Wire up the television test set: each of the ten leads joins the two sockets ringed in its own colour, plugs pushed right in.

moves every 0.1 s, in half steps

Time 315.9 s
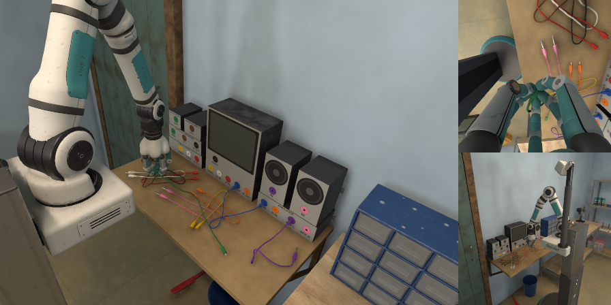C533 R448662468501600502598500479009t500489646i517494644m507510646r494513646l489494646e429511423

R543402484494474503500
R544404485497472500500
R544404485499472499500
R546404484497472500500
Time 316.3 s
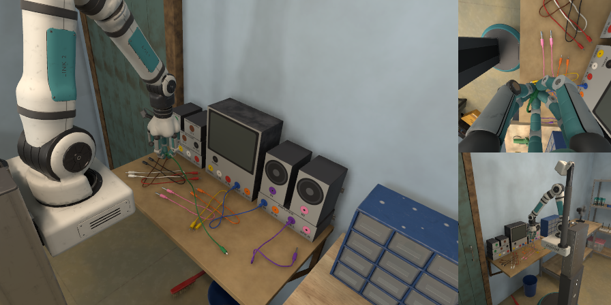C533 R457640465500600500600500500009t500489646i517494644m507510646r494513646l489494646e424504405

R547406483499470501500
R550408483500470500500
R550408483500472500500
R551408484500472497500
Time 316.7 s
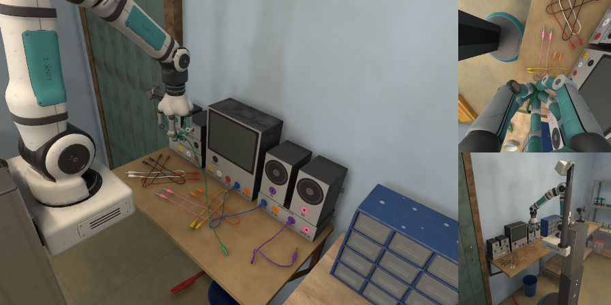C533 R468619462500600501598500522009t500489646i517494644m507510646r494513646l489494646e418502392

R551412484501472496500
R550414483503474497500
R550416483503478497500
R550422483503480494500
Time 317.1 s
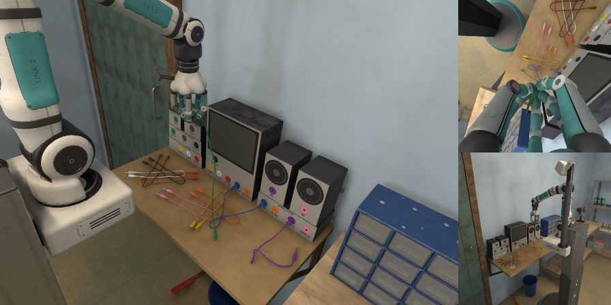C533 R479600458502600503592497540009t500489646i517494644m507510646r494513646l489494646e414502386

R547430483503484492500
R543436484504490490500
R537446487504492493500
R527474488
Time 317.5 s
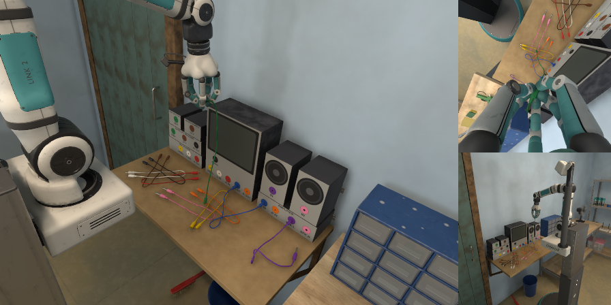C533 R488588455507599507588490547009t500489646i517494644m507510646r494513646l489494646e411502384

R519502493
R511522497497500503500
R507536496496500504500
R507546493496500504500
